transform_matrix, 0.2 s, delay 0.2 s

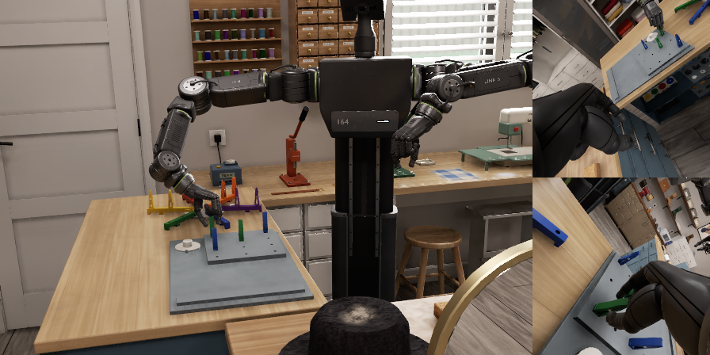R 362 -418 63, 19 19 -96, -33 94 12, 12, tips 13 22 104, 13 57 106, 5 36 63, -8 34 55, -18 34 49. L 422 98 246, 0 0 -100, -47 88 0, 12, tips 13 -22 105, 12 -57 106, 6 -37 62, -9 -33 56, -18 -33 50. Base. Camera 1788 1 557, -95 -17 -24, -17 98 -4
right matrix: -0.926 -0.327 0.187 0.362 -0.292 0.937 0.194 -0.418 -0.239 0.125 -0.963 0.063; gripper: 0.012; thumb: 0.013 0.022 0.104; index: 0.013 0.057 0.106; middle: 0.005 0.036 0.063; ring: -0.008 0.034 0.055; little: -0.018 0.034 0.049
left matrix: -0.884 -0.467 0.002 0.422 -0.467 0.884 0.002 0.098 -0.003 0.001 -1.000 0.246; gripper: 0.012; thumb: 0.013 -0.022 0.105; index: 0.012 -0.057 0.106; middle: 0.006 -0.037 0.062; ring: -0.009 -0.033 0.056; little: -0.018 -0.033 0.050
base: 0.000 0.000 0.000

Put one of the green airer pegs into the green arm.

right matrix: -0.929 -0.319 0.188 0.363 -0.284 0.939 0.193 -0.418 -0.238 0.126 -0.963 0.061; gripper: 0.003; thumb: 0.013 0.028 0.104; index: 0.013 0.049 0.105; middle: 0.005 0.037 0.063; little: -0.018 0.033 0.050
left matrix: -0.885 -0.466 0.003 0.422 -0.466 0.885 0.002 0.098 -0.004 0.000 -1.000 0.246; little: -0.017 -0.033 0.050
base: 0.000 0.000 -0.001
